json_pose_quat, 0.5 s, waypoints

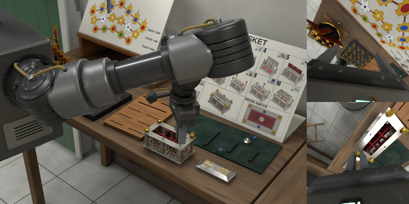R 426 -302 97, 0 0 -100, 45 89 0, 12. L 536 318 287, 0 0 -100, 64 -77 0, 110. Base. Camera -223 -975 788, 54 66 -52, 78 -63 1
{"right": {"position": [0.426, -0.302, 0.097], "rotation": [0.000, -0.233, -0.973, 0.001], "gripper": 0.012}, "left": {"position": [0.536, 0.318, 0.287], "rotation": [0.002, 0.940, 0.340, 0.000], "gripper": 0.110}, "base": [0.000, 0.000, 0.000]}

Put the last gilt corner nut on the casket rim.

{"right": {"position": [0.425, -0.301, 0.089], "gripper": 0.000}, "left": {"position": [0.535, 0.318, 0.287]}}
